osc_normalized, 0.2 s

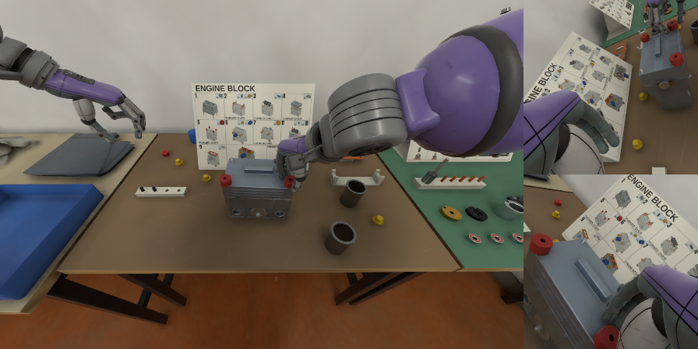R 454 -63 976, 1 -2 -100, 93 38 0, 30, tips 15 24 125, 24 69 125, 6 69 125, -10 40 65. L 537 322 1042, 0 0 -100, -50 86 0, 38, tips 15 -21 124, 23 -73 126, 7 -74 125, -10 -40 66. Base. Head 0 45. Camera 182 0 1265, 71 0 -71, 0 -100 0

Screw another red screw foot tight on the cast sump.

[-0.006, 0.004, 0.000, -0.001, 0.010, 0.489, 0.38, 0.000, 0.000, 0.000, 0.000, 0.000, 0.000, 0.000, 0.000, 0.000, 0.000, 0.000, 0.000, 0.000, 0.000, 0.000, 0.000, 0.000, 0.000, 0.21, 0.000, 0.000, 0.000, 0.000, 0.000, 0.000, 0.000, 0.000, 0.000, 0.000, 0.000, 0.000, 0.000, 0.000, 0.000, 0.000, 0.000]
